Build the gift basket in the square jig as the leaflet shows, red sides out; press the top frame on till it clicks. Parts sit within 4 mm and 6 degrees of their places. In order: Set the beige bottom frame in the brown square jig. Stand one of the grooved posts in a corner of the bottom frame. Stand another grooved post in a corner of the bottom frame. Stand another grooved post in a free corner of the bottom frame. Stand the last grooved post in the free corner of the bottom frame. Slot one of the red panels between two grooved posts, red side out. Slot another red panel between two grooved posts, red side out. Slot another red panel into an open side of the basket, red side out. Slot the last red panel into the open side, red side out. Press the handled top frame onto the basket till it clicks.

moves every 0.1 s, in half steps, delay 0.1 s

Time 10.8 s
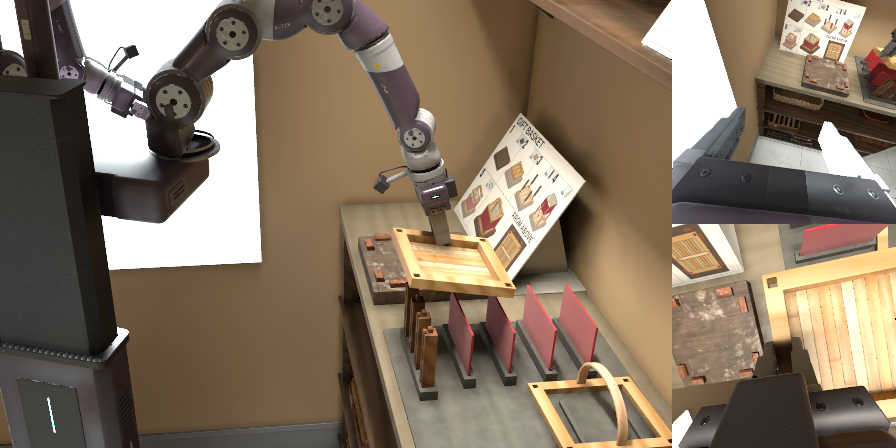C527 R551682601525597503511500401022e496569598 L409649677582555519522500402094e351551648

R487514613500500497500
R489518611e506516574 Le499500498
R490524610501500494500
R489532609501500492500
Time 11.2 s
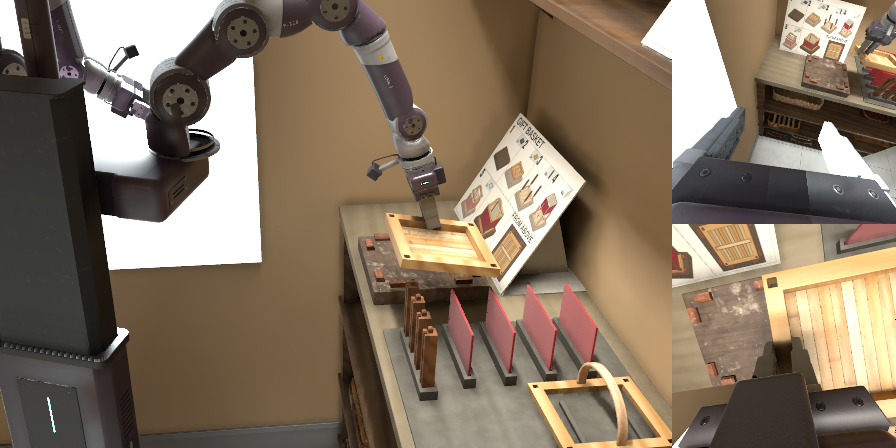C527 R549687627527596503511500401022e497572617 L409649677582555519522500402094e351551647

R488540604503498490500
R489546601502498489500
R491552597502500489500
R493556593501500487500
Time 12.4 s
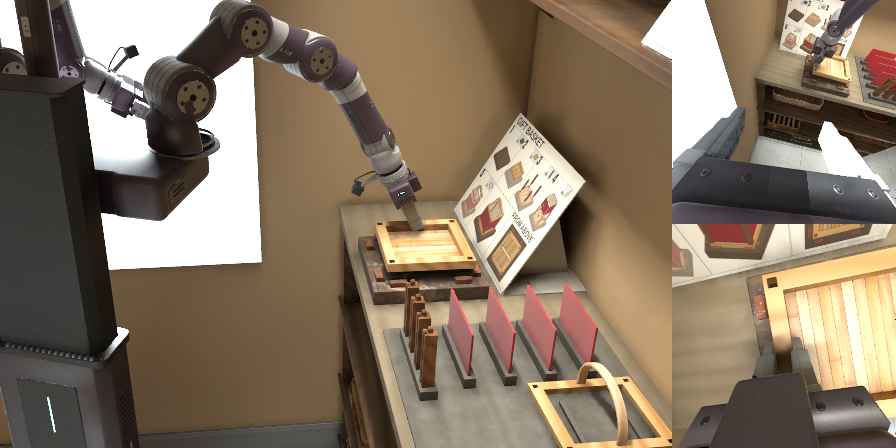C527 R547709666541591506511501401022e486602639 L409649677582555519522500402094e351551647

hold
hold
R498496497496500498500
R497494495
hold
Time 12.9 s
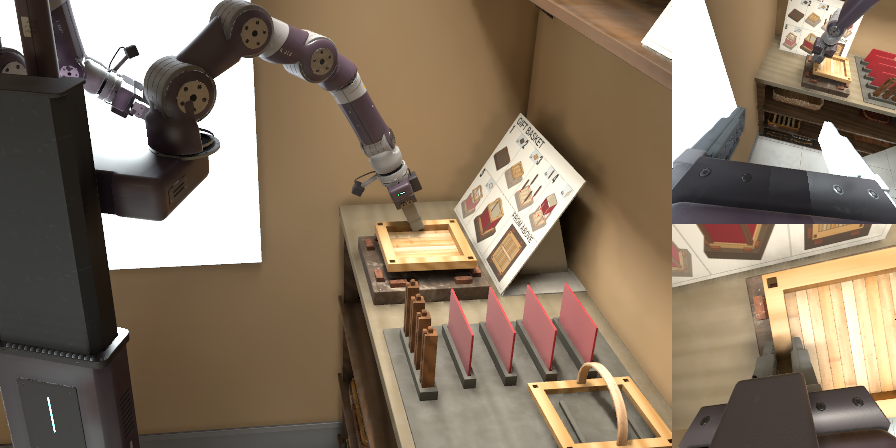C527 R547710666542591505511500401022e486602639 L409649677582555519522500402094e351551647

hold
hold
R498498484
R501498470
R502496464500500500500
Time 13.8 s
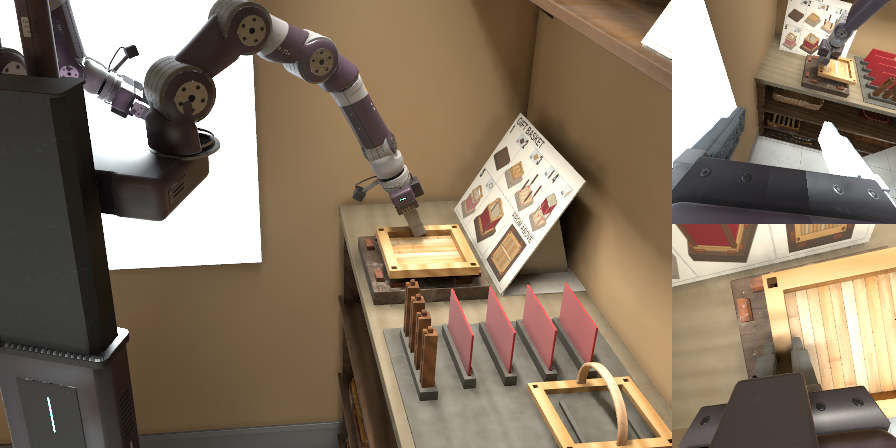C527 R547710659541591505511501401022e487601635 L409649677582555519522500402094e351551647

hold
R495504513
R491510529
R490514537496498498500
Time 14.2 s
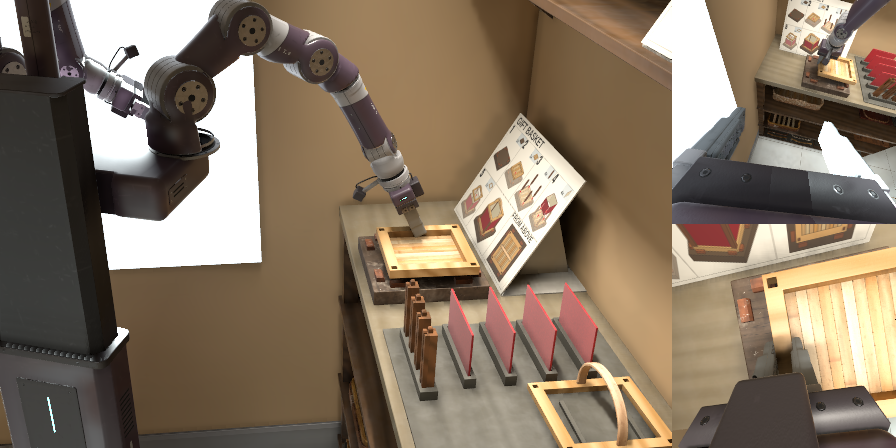C527 R547710660542591505511501401022e487602636 L409649677582555519522500402094e351551647

R492514537
R492516523
R494516509
R497518500
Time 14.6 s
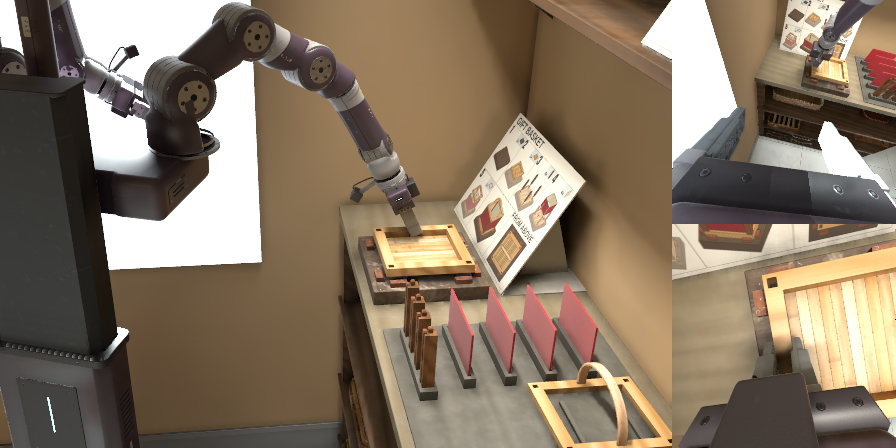C527 R546715668542591504512499401022e485608640 L409649677582555518522500402094e351551647

R498518497
hold
hold
hold
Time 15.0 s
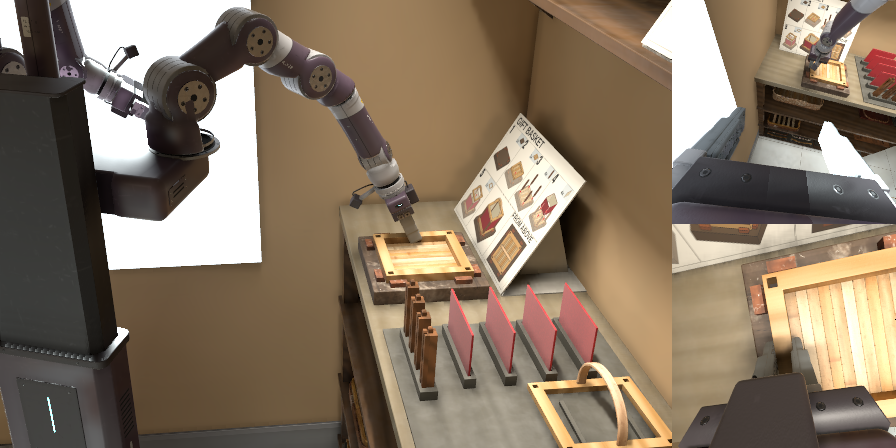C527 R546718667542591504512499401022e485611640 L409649677582555519522500402094e351551647

R497498500500500500527
hold
hold
R498498497
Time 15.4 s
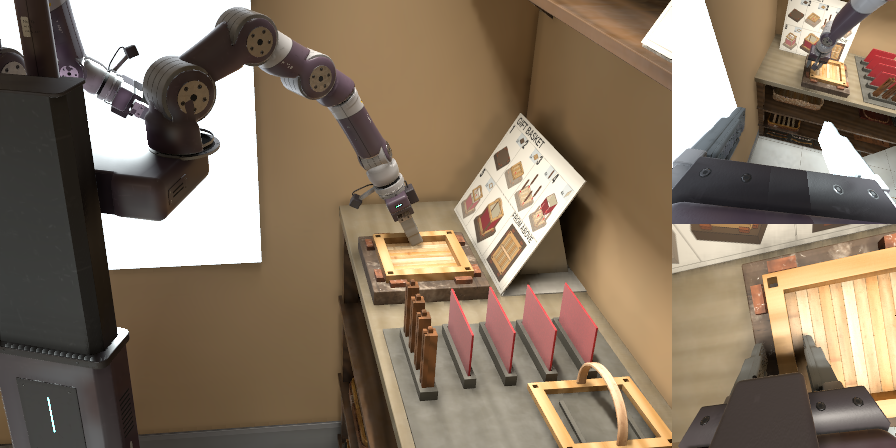C527 R546718668542591504512499401049e485611640 L409649677582555519522500402094e351551647

R498494497
R498470497
R497444492500504500496
R496434463500520500500
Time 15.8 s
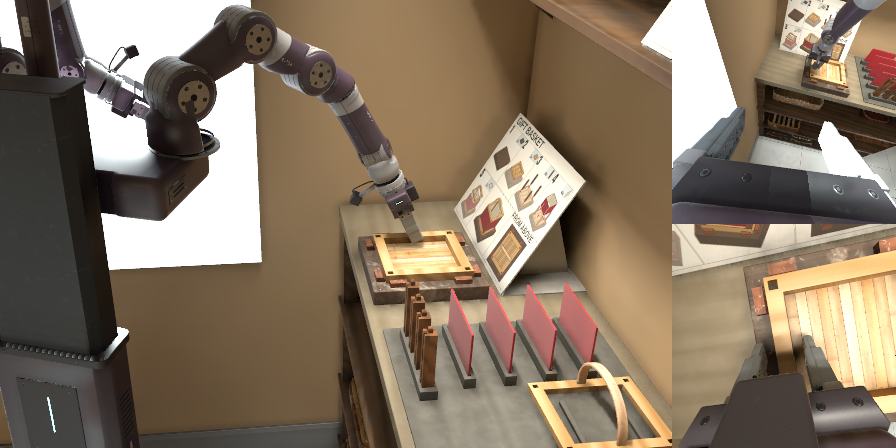C527 R546714667542591504512499401048e485609640 L409649677582555518522500402094e351551647

R493438431500536500497
R491450408501548502500
R491460398500552500500
R491466394500554500500
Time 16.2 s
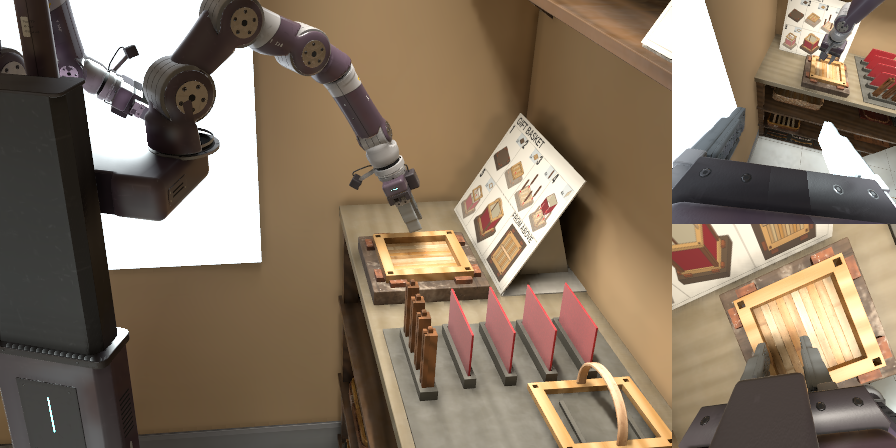C527 R545703653542591494485500401042e483598635 L409649677582555518522500402094e351551647

R488468393500556500500
R486470394498556501500
R486470394498556501497
R486470394498556501500
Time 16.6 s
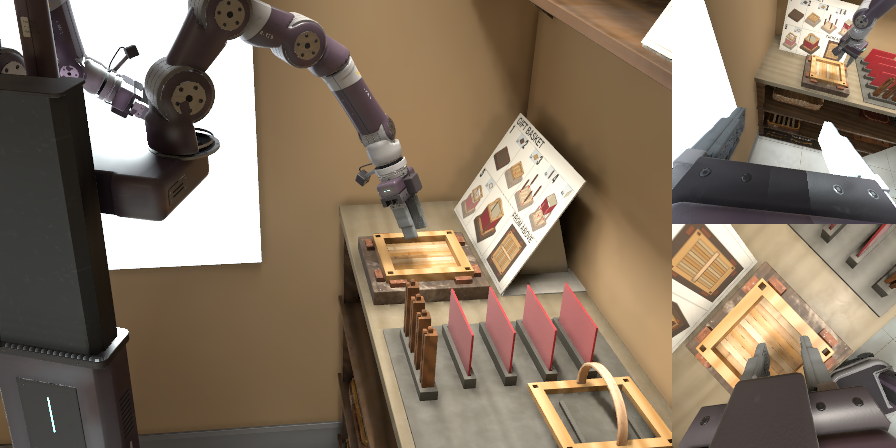C527 R543697632536591479449500414042e481592627 L409649677582555518522500402094e351551647

R486472394498556501500
R486474394498556501500
R487476396499556498500
R486478397499556498500
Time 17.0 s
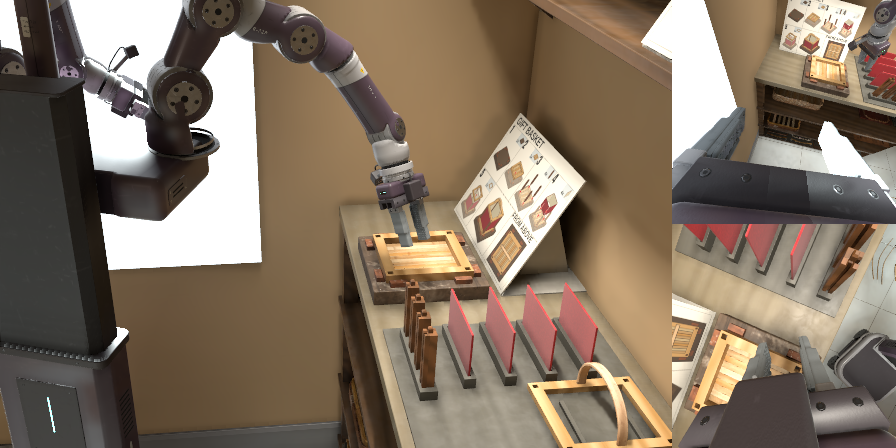C527 R540692611525591467420500440039e482587618 L409649677582555518522500402094e351551647

R483480397498556501500
R485486403498554501500
R487492413498548501500
R490494434497536500500
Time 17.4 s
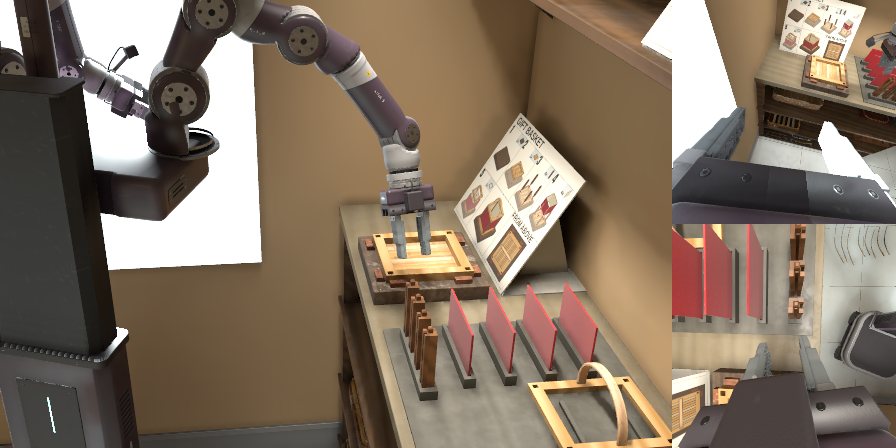C527 R537689589509591459403500478039e484585608 L409649677582555519522500402094e351551647

R491494457497524500500
R495496479500512500500
R497498492500504500500
hold
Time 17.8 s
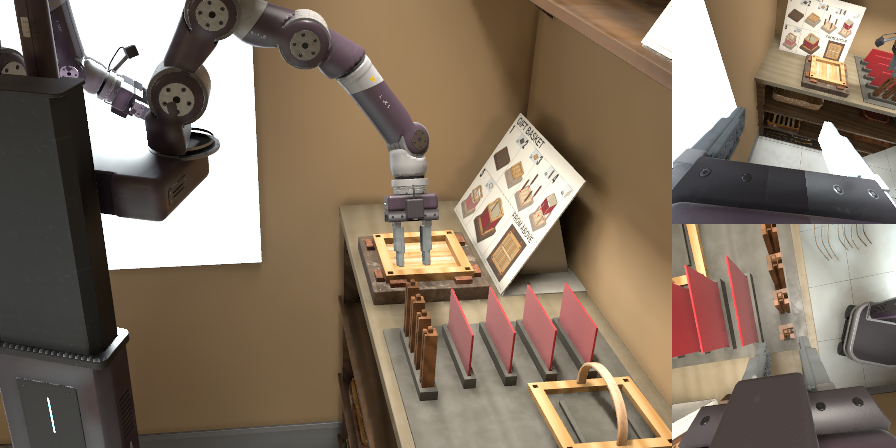C527 R536688583505591458401500489039e485585605 L409649677582555519522500402094e351551647

hold
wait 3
R496498501
hold
hold
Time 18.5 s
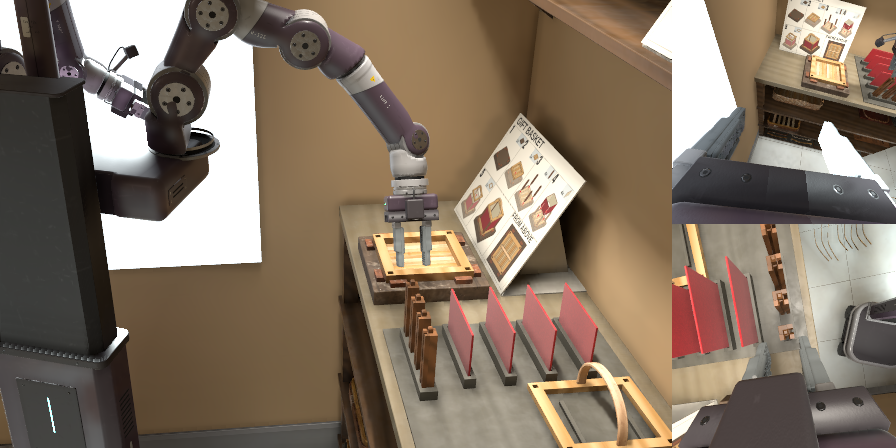C527 R536688583505591458401500489039e485586605 L409649677582555519522500402094e351551647

hold
R496512488
R495528476498500501500
R496542471
R501544474
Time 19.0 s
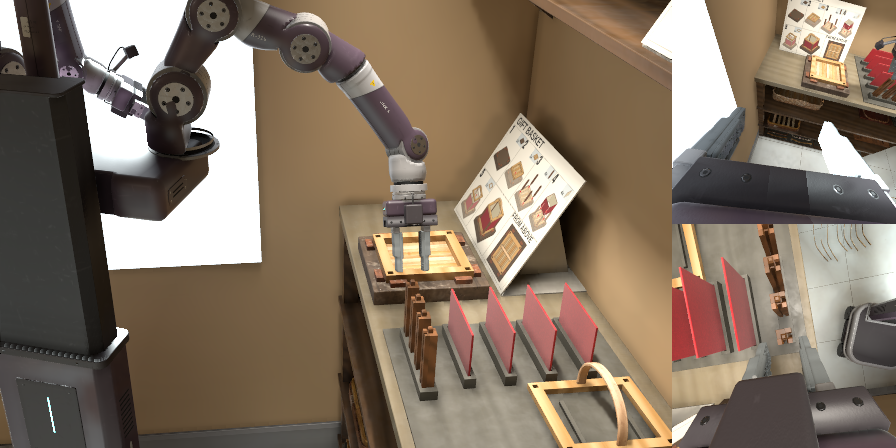C527 R535691581504590457401499489039e486588604 L409649677582555519522500402094e351551647

R500538480
R500528486
R497514492
hold
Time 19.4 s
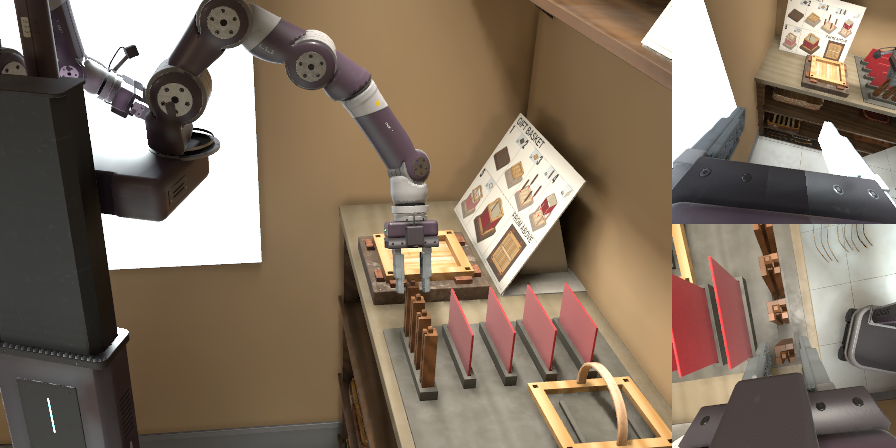C527 R536700577504590457401499489039e488594602 L409649677582555519522500402094e351551647

hold
R497498500500500500462
hold
hold
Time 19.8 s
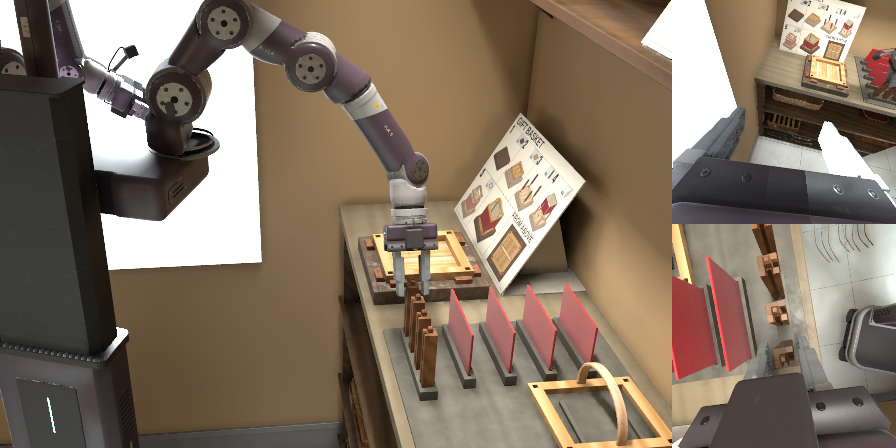C527 R536700576504590457401499489022e489595601 L409649677582555519522500402094e351551647

hold
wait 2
R500480500
R500458503
R501440512500494500500
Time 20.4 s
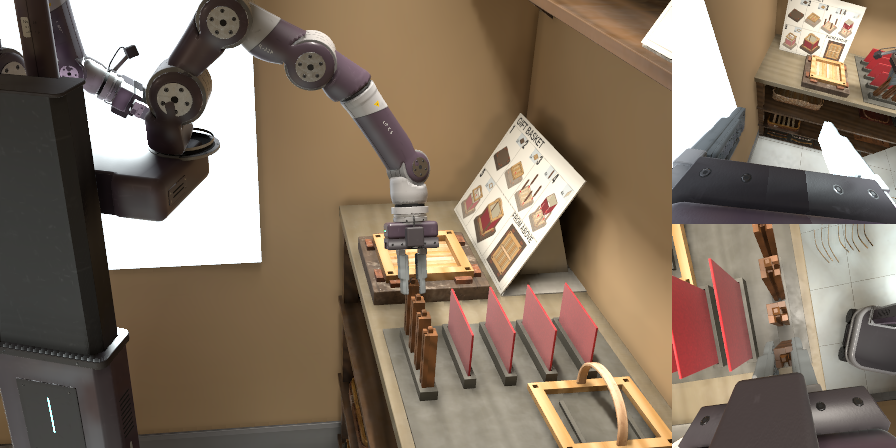C527 R536698576504590457401499489022e488594601 L409649677582555519522500402094e351551647

R507436527500486500500
R519448558500472500500
R528468588500458500500
R534482603500452500500
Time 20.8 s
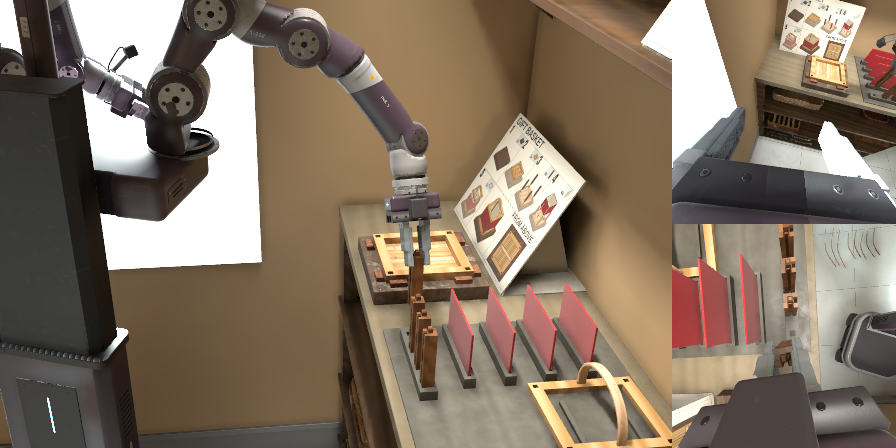C527 R539687585510590458403499474021e485585604 L409649677582555519522500402094e351551647

R538488608500450500500
R535490608501448502500
R535490608503448500500
R533490609502448499500
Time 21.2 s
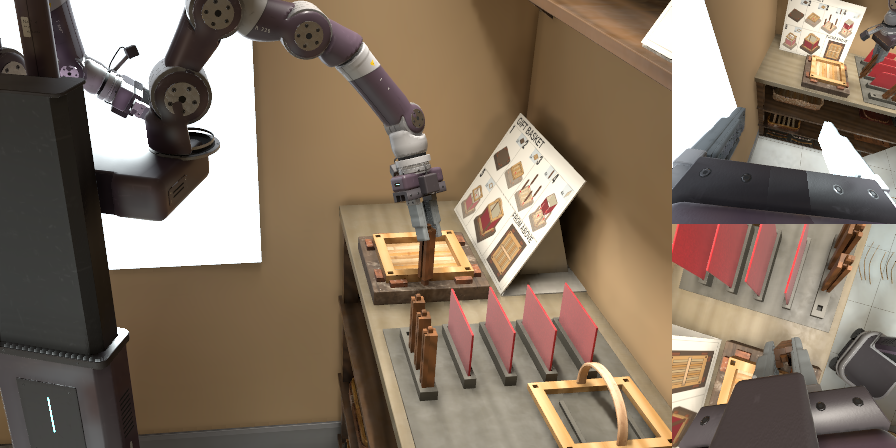C527 R547685607524590464419498442021e485584614 L409649677582555519522500402094e351551647

R532490607502448499500
R533492609502446499500
R533494609502446499500
R533494609502448499500
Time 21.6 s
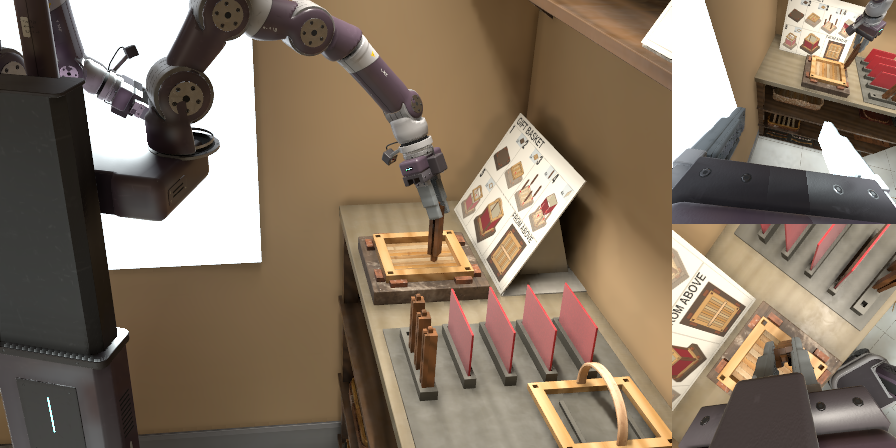C527 R555683629535590476446498416021e485585623 L409649677582555519522500402094e351551647

R535496610503448500500
R532500610503448500500
R531502608502448499500
R529504602502450499500
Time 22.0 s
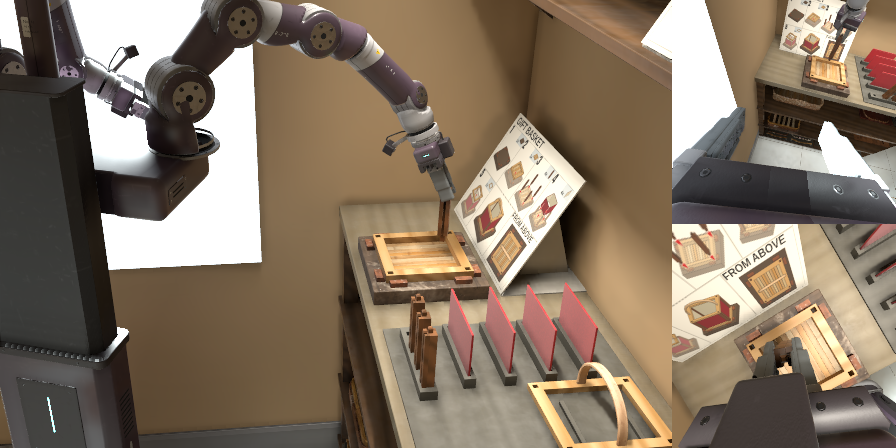C527 R562683652541591490480499402021e488588631 L409649677582555519522500402094e351551647

R526506592502454499500
R519506568502466499500
R511504543502478499500
R505500521
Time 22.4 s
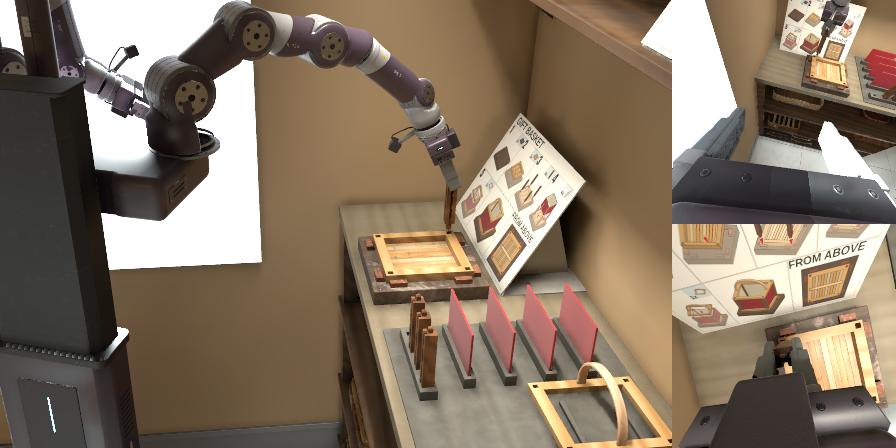C527 R568685669542591503509499400021e492596638 L409649677582555519522500402094e351551647

hold
hold
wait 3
R497498500
R496504498
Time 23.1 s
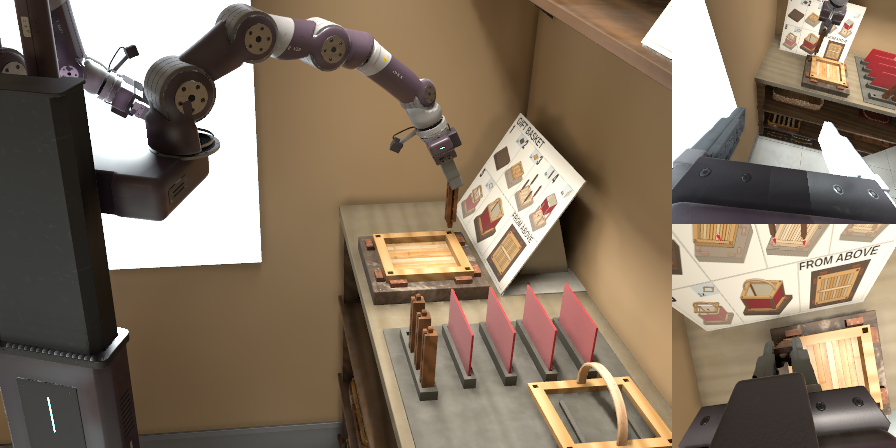C527 R568685670542591504510499401021e492596638 L409649677582555519522500402094e351551647

R496508498499498498500
R498510497
R498508497
R498508497
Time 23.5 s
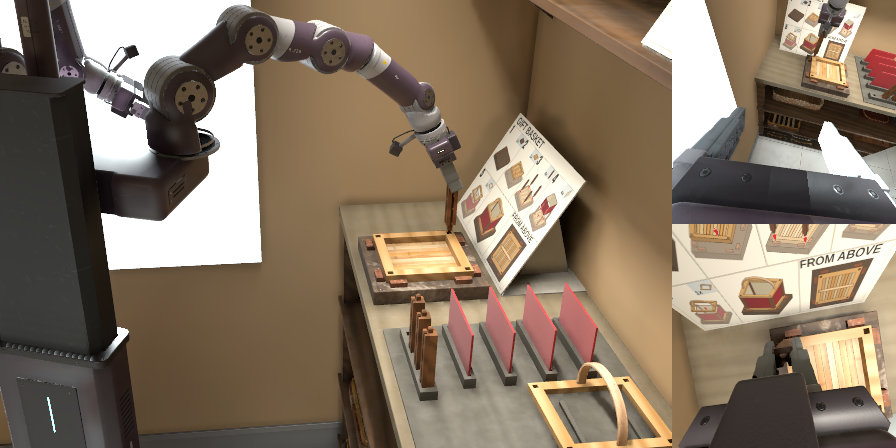C527 R568687670542591503511498401021e492598639 L409649677582555519522500402094e351551647

R497508500
R497508500
R497508500
R496510498
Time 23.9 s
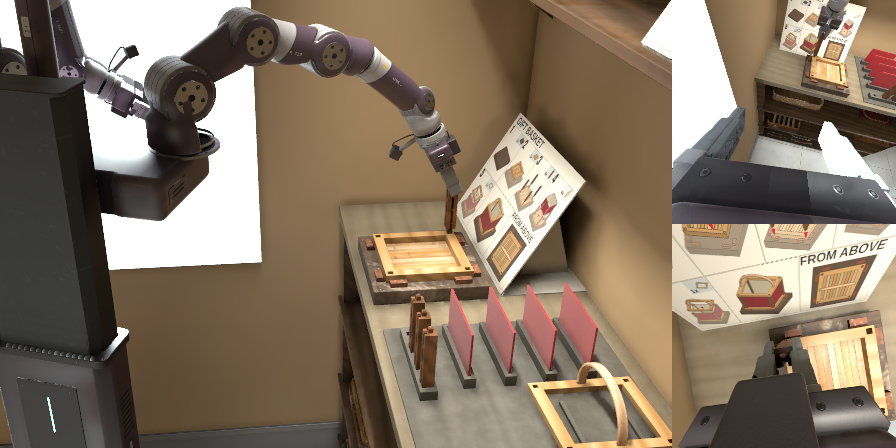C527 R568690670542591503511498401021e493600639 L409649677582555519522500402094e351551647

R498510497
R499508498
R499508498
R497508500
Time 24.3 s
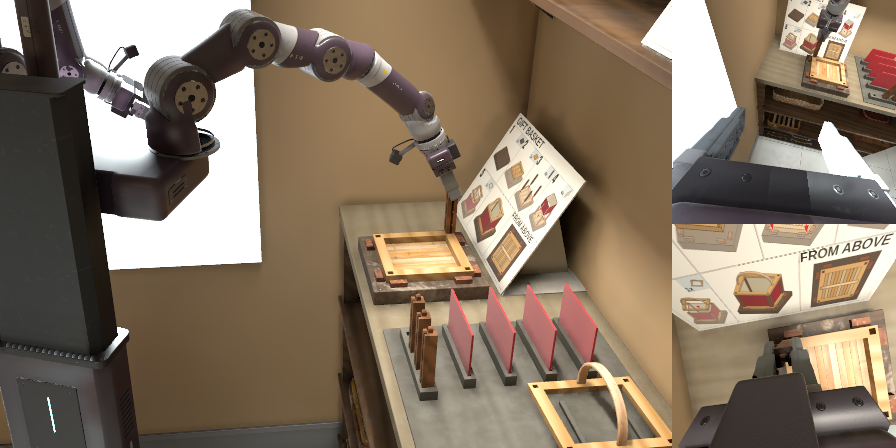C527 R568692670542591503511498401021e493602639 L409649677582555519522500402094e351551647

R496508498
R496508498
hold
hold
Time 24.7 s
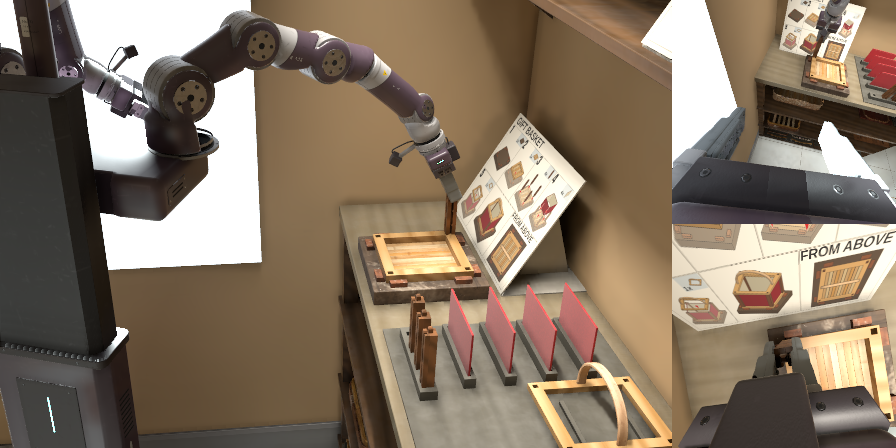C527 R568693670543590504511499401021e493603639 L409649677582555519522500402094e351551647

R500498500
hold
hold
hold
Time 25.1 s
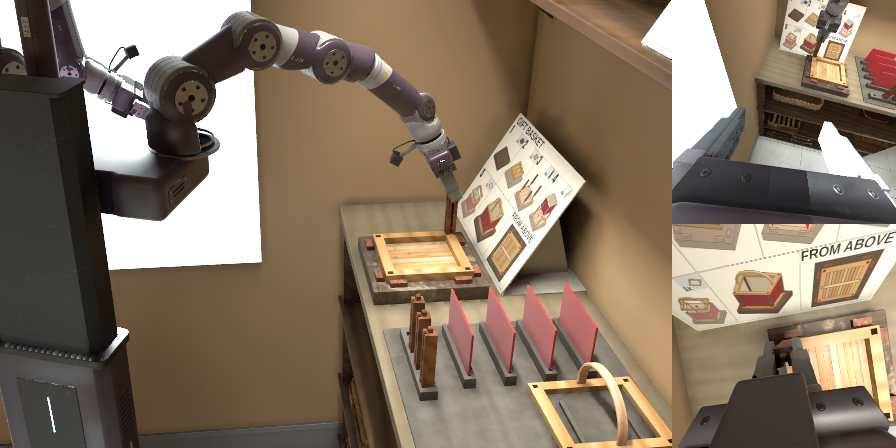C527 R568693670542591503511498401021e493603639 L409649677582555518522500402094e351551647

hold
R499498498502500499518
hold
hold
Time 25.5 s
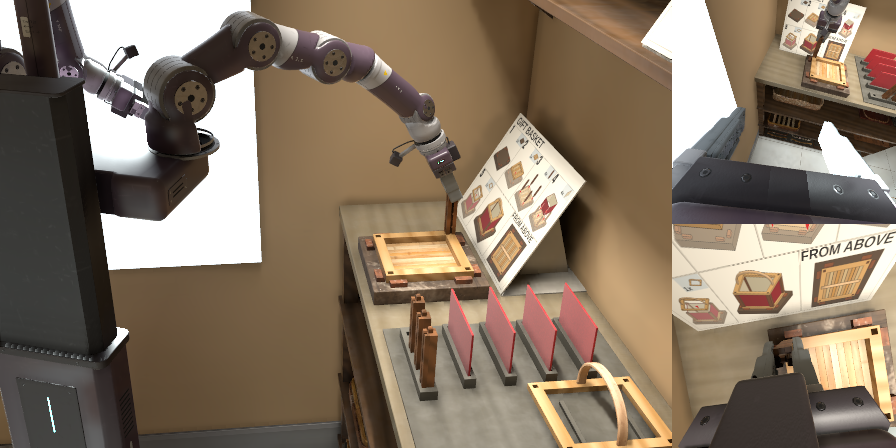C527 R568693670543590504511499401039e493603639 L409649677582555519522500402094e351551647

R496498498
R493494497
R483478497
R474458491500502500500
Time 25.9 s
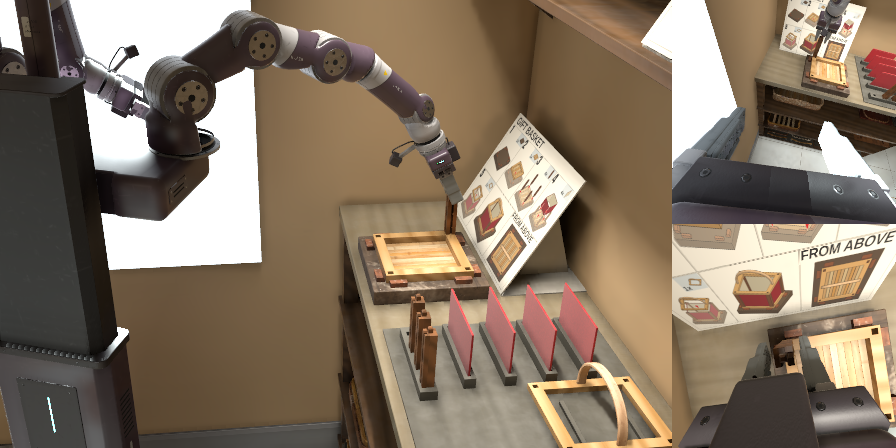C527 R568693670543590504511499401039e493602639 L409649677582555519522500402094e351551647

R465448471500510500500
R462448443500522500500
R467464416500536500500
R472482395500546503500
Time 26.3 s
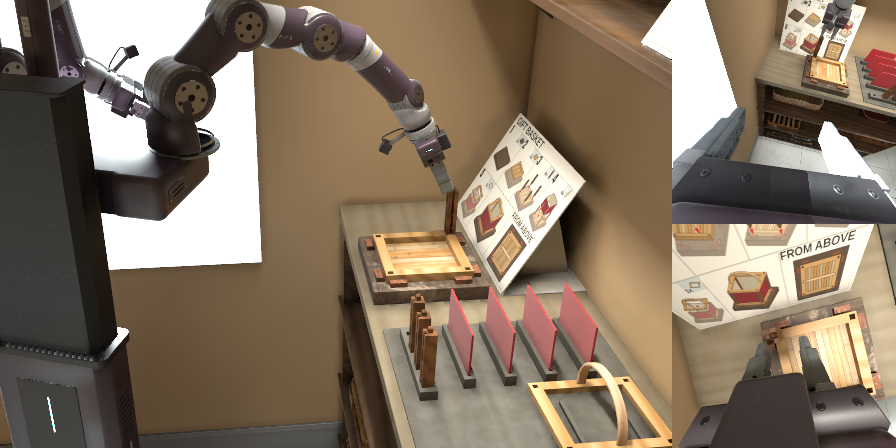C527 R560683660543590498497499400039e487588634 L409649677582555518522500402094e351551647

R474494384500552503500
R472496382498552501500
R472498382500552500500
R471498383500552500500
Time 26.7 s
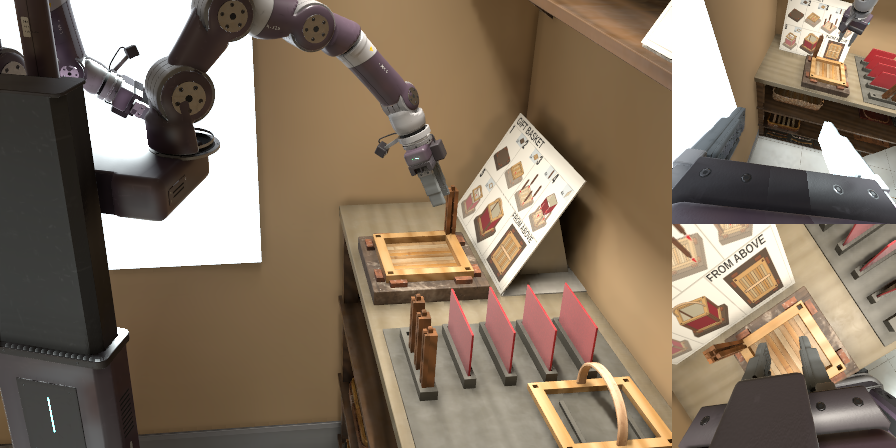C527 R555682637539590484462500407039e484583626 L409649677582555518522500402094e351551647

R471498383500552500500
R471500383498552501500
R471502383498552501500
R469504384498552501500
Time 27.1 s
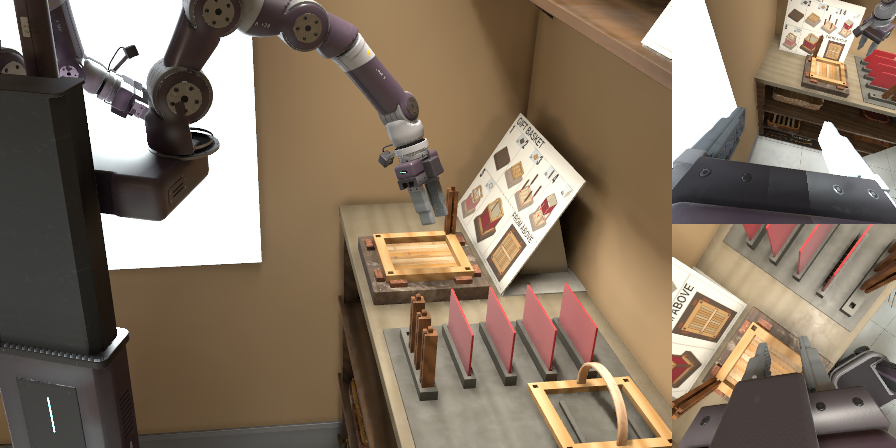C527 R549683614531591471432500427039e483582617 L409649677582555518522500402094e351551647

R469504384500552500500
R469506384500552500500
R470508386500552500500
R469512387498552501500
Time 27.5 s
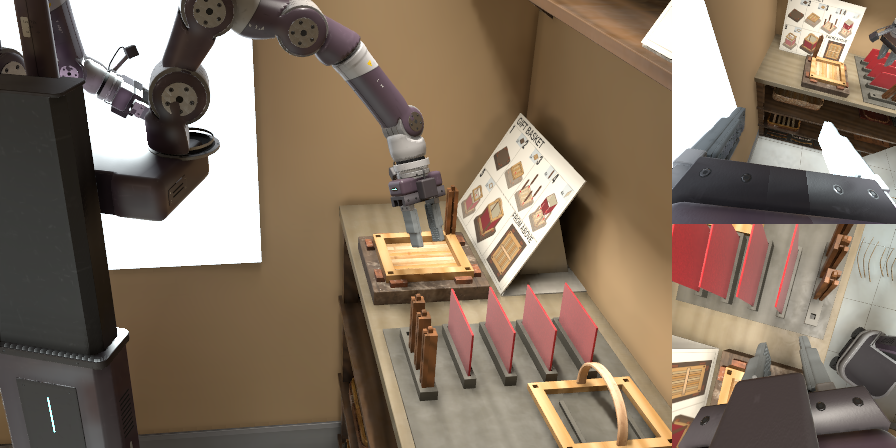C527 R544684594520591464412500452039e483581610 L409649677582555518522500402094e351551647

R469516394498548501500
R474516405497542500500
R479510429499532498500
R485506454499522498500
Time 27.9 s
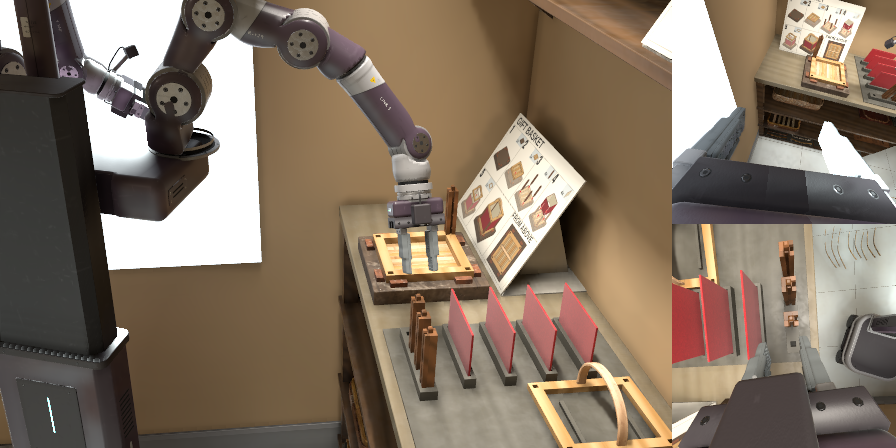C527 R538687574508591459402500482039e485584600 L409649677582555519522500402094e351551647

R491502477
R496500491498504501500
hold
hold
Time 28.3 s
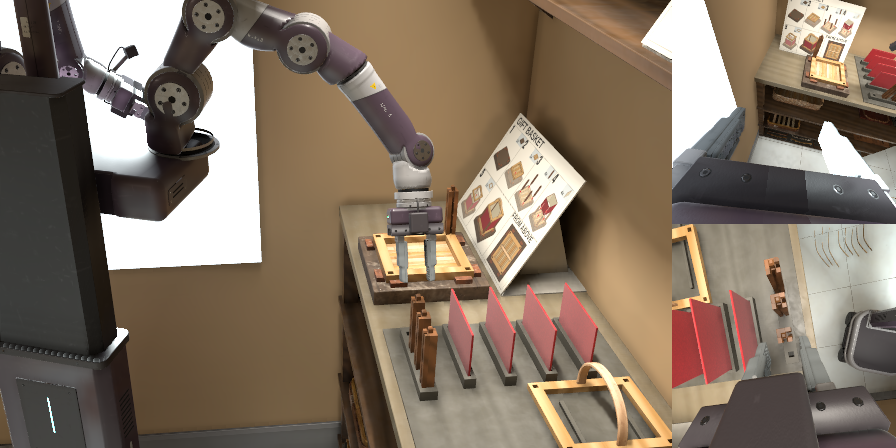C527 R537688569504591458401500489039e486585597 L409649677582555519522500402094e351551647

R500514493
R498530484498500501500
R499542478
R501544477
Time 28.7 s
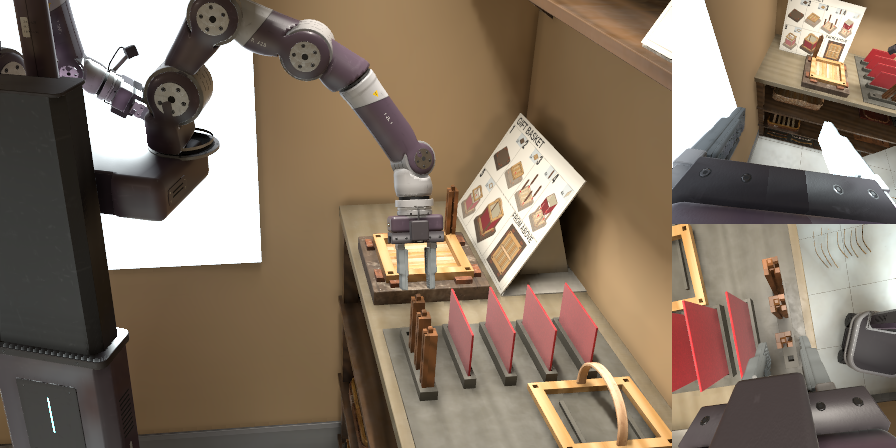C527 R537692567504590457401499489039e487588597 L409649677582555519522500402094e351551647

R499538481
R498528487
hold
R498502497
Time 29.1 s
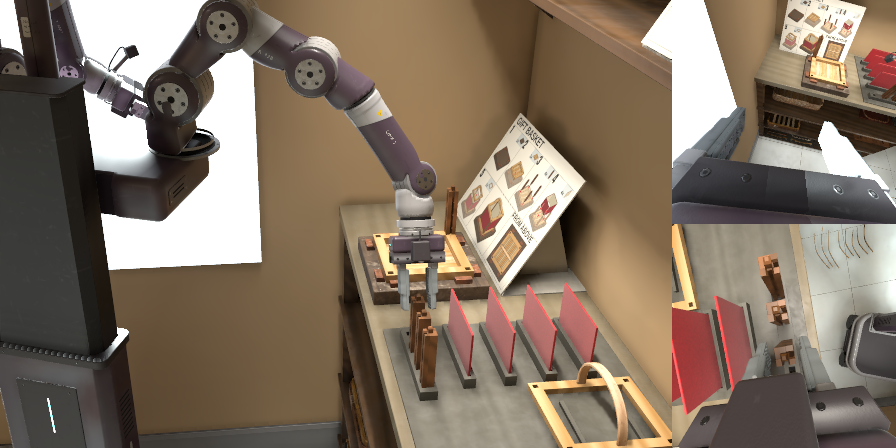C527 R537700564503590457401499489039e490595594 L409649677582555519522500402094e351551647

hold
R498498501500500500461
R498498501
hold
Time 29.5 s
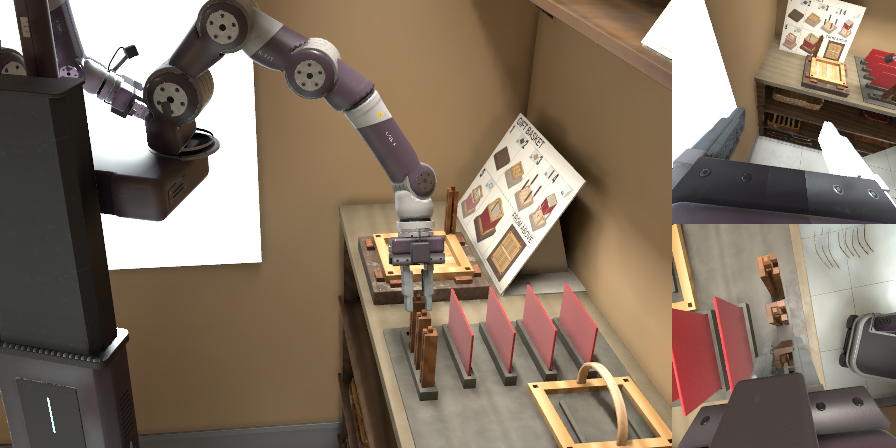C527 R537700563504590457401499489022e490595594 L409649677582555519522500402094e351551647

hold
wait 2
R497478500
R498458501
R497440510503492500500
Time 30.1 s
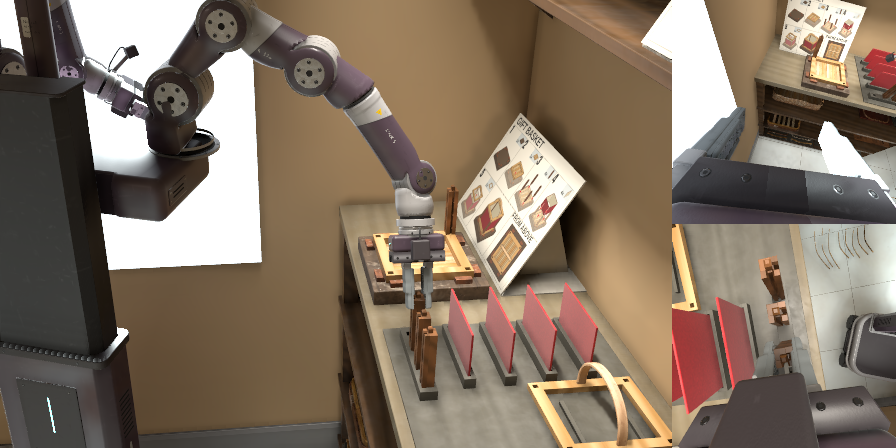C527 R537697563504590457401499489022e489594594 L409649677582555519522500402094e351551647

R496438522506482501500
R494454543511464502500
R493478559516450506500
R492490567517442507500
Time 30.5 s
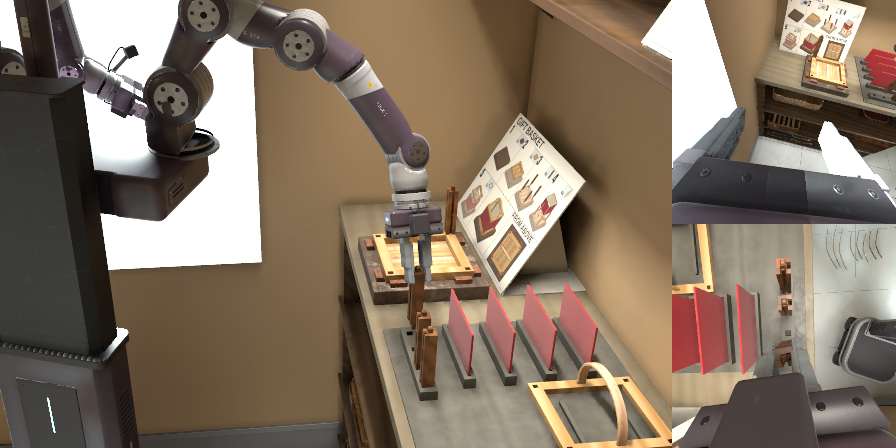C527 R537687570510593464404499471021e485583595 L409649677582555519522500402094e351551647

R491492570517440510500
R492492572514440510500
R491492570511440509500
R490492571509438509500
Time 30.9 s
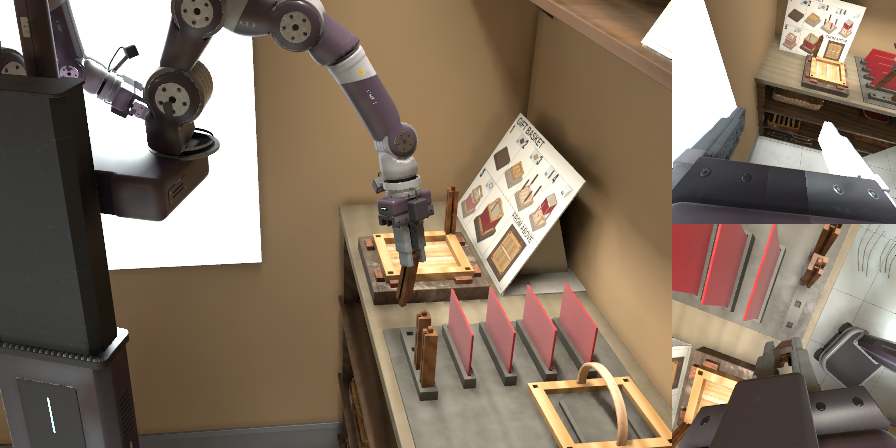C527 R536686584516597480425499434021e483576598 L409649677582555519522500402094e351551647

R490494571507438507500
R488494573505438507500
R487494571503438505500
R488494570502438503500
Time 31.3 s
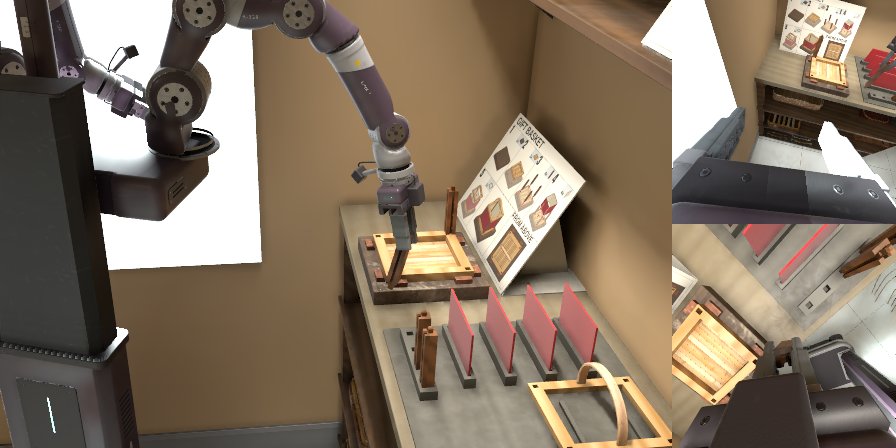C527 R534685600518598492465499406021e483571603 L409649677582555519522500402094e351551647

R488496570501436502500
R488496573501436502500
R488494573501436502500
R487494571501438502500
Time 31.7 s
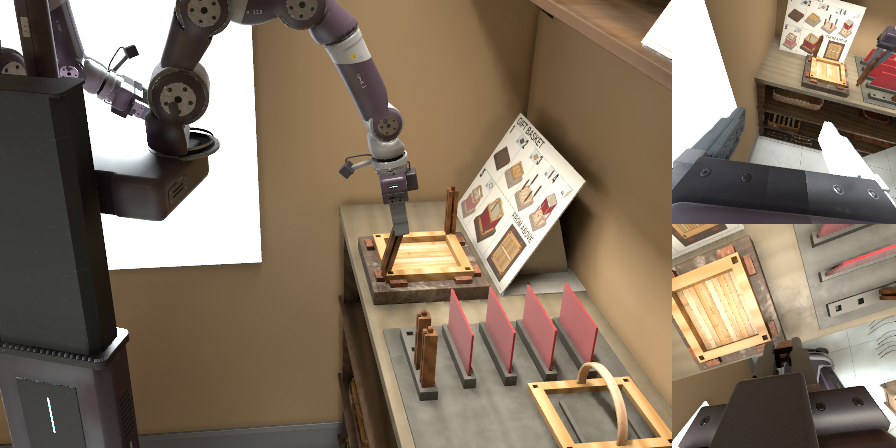C527 R532684615518598501509499400021e484569609 L409649677582555519522500402094e351551647

R487496568500438500500
R487496571500438500500
R487496571502438499500e489510523 Le501500502
R487496571503436498500
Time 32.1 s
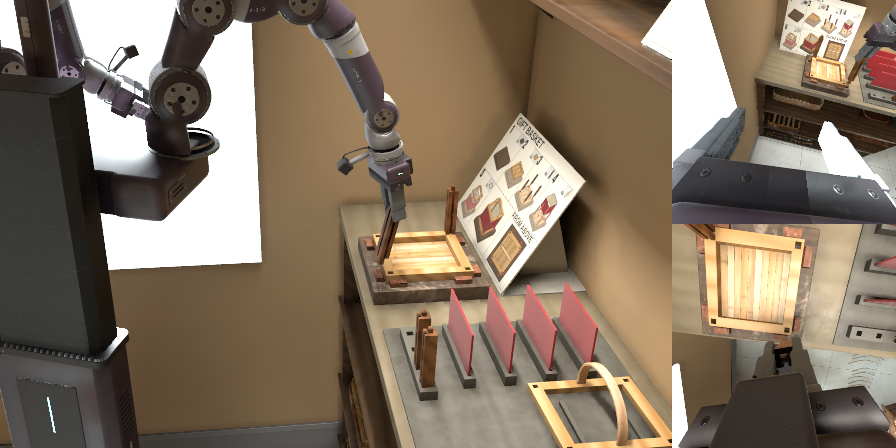C527 R530683627516598507546499411021e483568613 L409649677582555519522500402094e351551647

R487498571505438497500
R488496570507438495500
R487498568508438494500
R486500569511438495500
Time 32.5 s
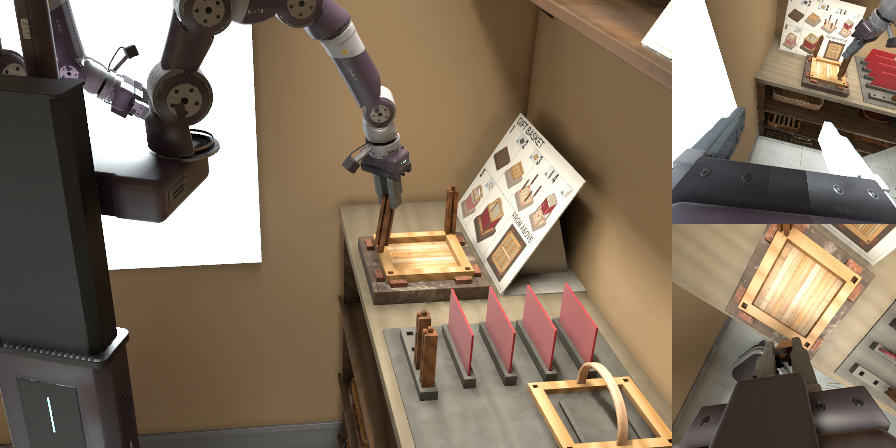C527 R528683642513598517580499440021e481571618 L409649677582555519522500402094e351551648

R486502569514440495500
R486502569518440494500
R486502569519440496500
R485502562519446496500
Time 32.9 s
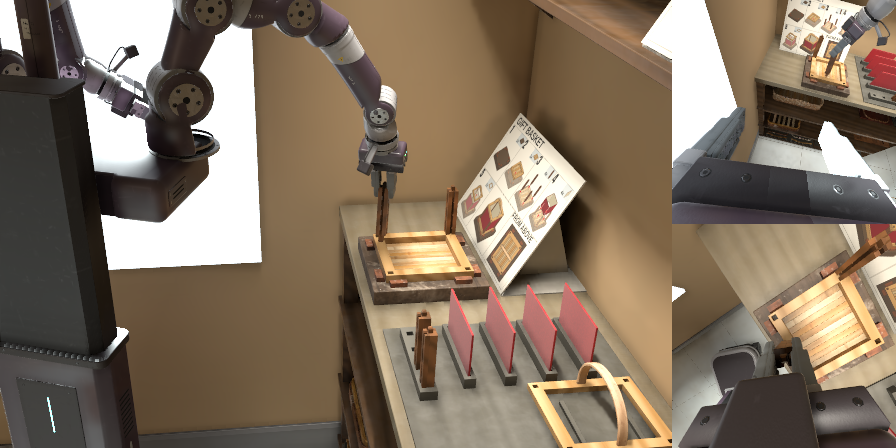C527 R526684656507595531598500479021e480576621 L409649677582555519522500402094e351551648

R487504554516452498500
R489502540512466499500
R490500524508478501500
R494498509506490501500
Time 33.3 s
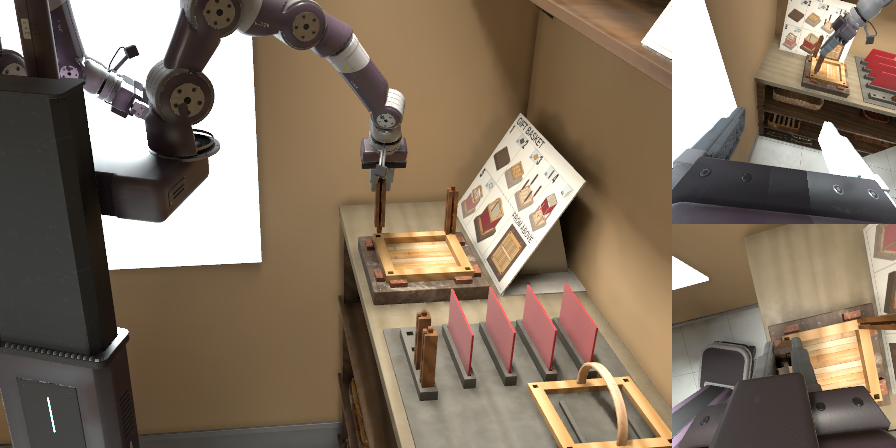C527 R524685666496591541600500508021e481582623 L409649677582555519522500402094e351551648

hold
hold
hold
hold
hold
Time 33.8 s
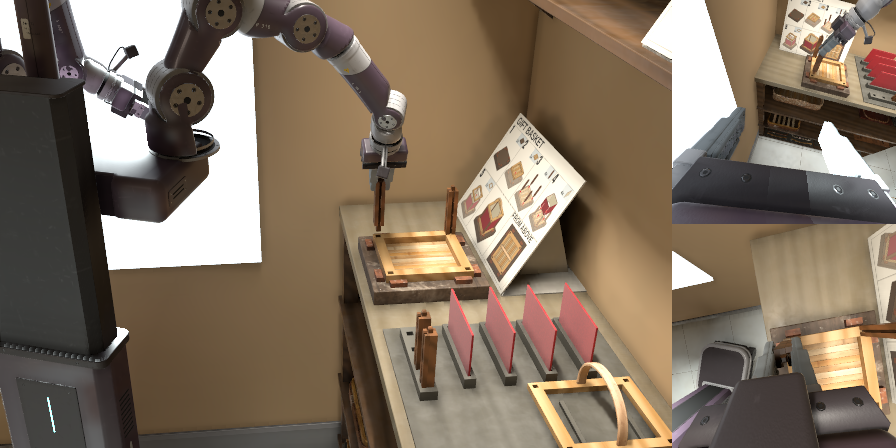C527 R524685667495591542599500511021e482583623 L409649677582555519522500402094e351551648

R497500500
R497504500
R497508500502500499500
R497508500
R499510498
